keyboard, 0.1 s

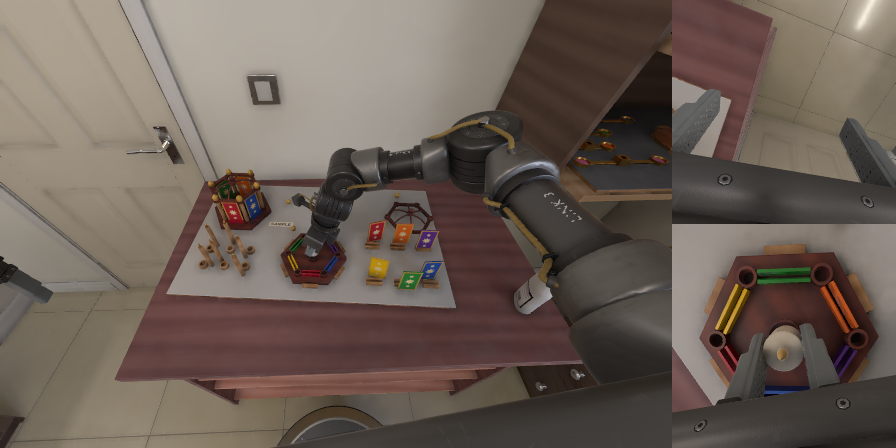R -66 591 436, -30 95 12, 37 0 93, 30. L -537 395 186, 0 100 0, -99 0 -15, 110. Base. Camera 658, 0 75 66, 100 0 0

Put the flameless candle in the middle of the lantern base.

R> x29
